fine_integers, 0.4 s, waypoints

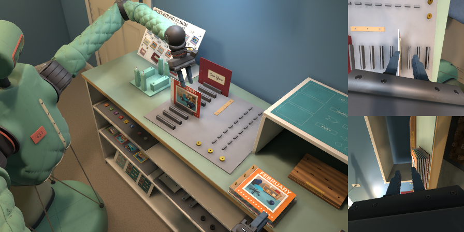R 1020 -179 879, 58 81 0, 12 -9 -99, 25. L 673 334 1011, 31 -23 -92, -67 -74 -4, 31. Base. Camera 822 -704 1758, -14 73 -67, 98 20 1
101993,-17943,87878,-15619,3687,-6038,2480,67251,33436,101090,27805,-10788,5828,3076,0,0,0

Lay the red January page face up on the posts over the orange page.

101987,-17935,87899,-15513,3723,-6017,2480,63475,37980,101444,28537,-7862,6374,3076,39,30,-1
